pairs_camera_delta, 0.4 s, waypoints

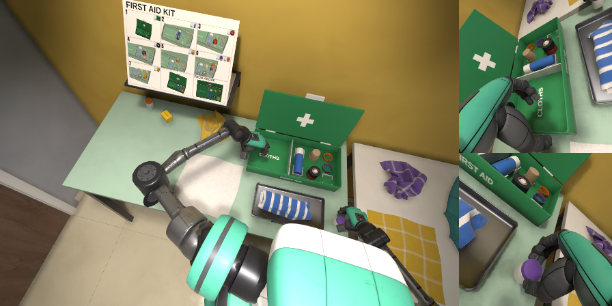R 477 286 971, -5 48 87, 22 -85 48, 30, tips 15 23 124, 24 68 125, 6 68 125, -10 42 56, -22 42 51. L 111 2 1006, -5 48 88, -98 15 -14, 61, tips 15 -9 125, 24 -85 125, 7 -84 126, -10 -40 66, -22 -39 59. Base. Camera 1019, 5 -48 -87

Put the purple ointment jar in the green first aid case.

R: position x=+3 y=-49 z=-41 rotation rx=+0.0 ry=+0.3 rz=+0.4 grip=-15 thumb thumb_x=+1 thumb_y=+17 thumb_z=-4 index index_x=-1 index_y=-8 index_z=-2 middle middle_x=+0 middle_y=-8 middle_z=-2 ring ring_x=+0 ring_y=+0 ring_z=+0 little little_x=+0 little_y=+0 little_z=+0 | L: position x=+0 y=+0 z=+0 grip=+1 thumb thumb_x=+0 thumb_y=+1 thumb_z=+0 index index_x=+0 index_y=+0 index_z=+0 middle middle_x=+0 middle_y=+0 middle_z=+0 ring ring_x=+0 ring_y=+0 ring_z=+0 little little_x=+0 little_y=+0 little_z=+0 | base forward=+0 left=+0 turn_left=+0.0
